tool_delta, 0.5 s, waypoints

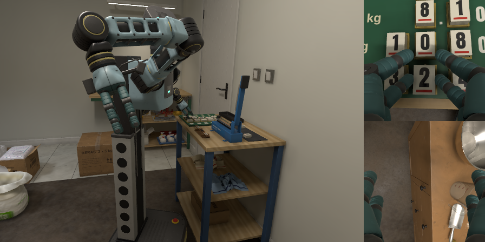R -124 148 491, 37 91 -20, 22 -30 -93, 112, tips 19 -66 131, 19 66 131, -19 66 131, -19 -66 131. L 68 414 1683, 56 80 22, 25 9 -96, 25, tips 19 21 131, 19 -21 131, -19 -21 131, -19 21 131. Base. Camera 468, 1 27 96, 100 -2 0

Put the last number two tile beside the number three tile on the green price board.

R500500500 L496503507499501499501t500500500i500500500m500505498r500495498 B500500500
